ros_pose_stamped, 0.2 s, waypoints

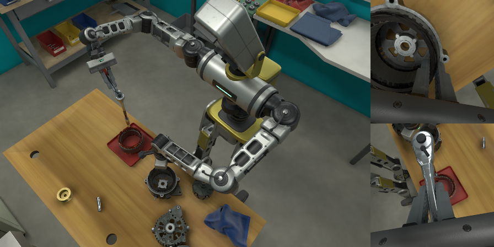R 367 -387 378, 11 64 -76, 99 -17 -1, 13. L 372 -71 89, 0 0 -100, -76 -65 0, 10. Base. Camera 656 381 1176, -39 -43 -82, -74 68 0
right_pose: {position: {x: 0.3671, y: -0.3868, z: 0.3785}, orientation: {x: -0.719, y: -0.603, z: -0.262, w: 0.224}}
right_gripper: {position: 0.0128}
left_pose: {position: {x: 0.3722, y: -0.0710, z: 0.0890}, orientation: {x: -0.908, y: 0.420, z: -0.001, w: 0.001}}
left_gripper: {position: 0.0101}
base: {forward: 0.0000, left: 0.0000, turn_left: 0.000}

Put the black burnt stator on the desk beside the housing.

right_pose: {position: {x: 0.3668, y: -0.3870, z: 0.3799}, orientation: {x: -0.719, y: -0.603, z: -0.263, w: 0.225}}
right_gripper: {position: 0.0000}
left_pose: {position: {x: 0.3721, y: -0.0710, z: 0.0930}, orientation: {x: -0.906, y: 0.423, z: -0.002, w: 0.006}}
left_gripper: {position: 0.0000}
base: {forward: 0.0002, left: 0.0000, turn_left: 0.000}
